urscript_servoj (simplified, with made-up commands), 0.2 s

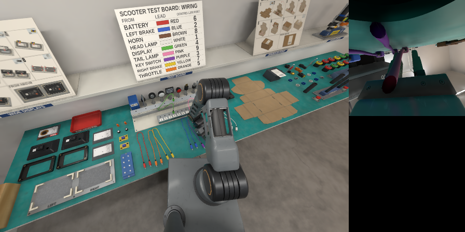R joints -5 55 110 -32 67 -9, 338 -66 831, -62 -54 -57, 66 -75 1, 25. Torso joints 543. Base. Head 0 55. Camera 12 166 1559, 57 0 -82, 0 -100 0
servoj([-0.0915, 0.9644, 1.9275, -0.5539, 1.1731, -0.1518])
rq_move(187)
set_torso([0.543])
set_base([0.000, 0.000, 0.0000])
set_head([-0.0002, 0.9607])

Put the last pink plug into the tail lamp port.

servoj([-0.0909, 0.9900, 1.9145, -0.5574, 1.1595, -0.1454])
set_base([0.000, 0.000, 0.0001])
set_head([-0.0022, 0.9591])
